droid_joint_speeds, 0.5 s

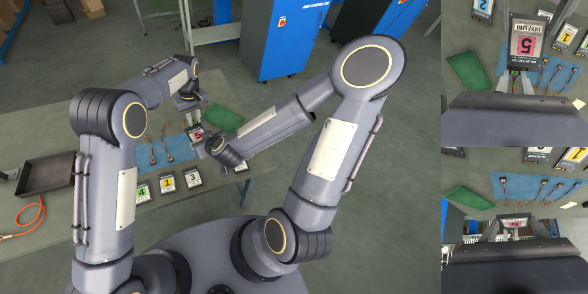R joints 8 32 36 137 49 -44 -62, 445 -69 183, 72 20 -66, -26 96 0, 69. L joints -36 61 -13 57 -5 75 45, 543 -61 189, -5 0 -100, -25 97 1, 23. Torso joints 493. Camera 41 -21 744, 53 -16 -83, -28 -96 0

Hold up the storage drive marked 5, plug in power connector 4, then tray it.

[0.00, 0.00, 0.00, 0.00, 0.00, 0.00, 0.00, 0.46, 0.00, 0.01, -0.03, -0.06, -0.04, -0.03, 0.00, 1.00, 0.000]
